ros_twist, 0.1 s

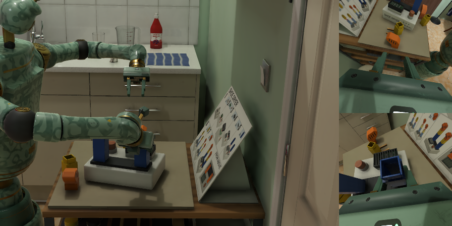R 608 -153 141, 9 76 -64, 99 -12 0, 40. L 494 307 176, 11 -77 -63, -99 -14 0, 48. Base. Camera 868 -1567 794, -11 93 -35, 99 13 2

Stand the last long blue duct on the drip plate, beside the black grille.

right_twist: {linear: {x: 0.000, y: 0.000, z: 0.000}, angular: {x: 0.02, y: -0.01, z: -0.01}}
right_gripper: {position: 0.057}
left_twist: {linear: {x: 0.000, y: 0.000, z: 0.000}, angular: {x: 0.00, y: 0.00, z: 0.00}}
left_gripper: {position: 0.048}
cmd_vel: {linear: {x: 0.000, y: 0.000}, angular: {z: 0.00}}
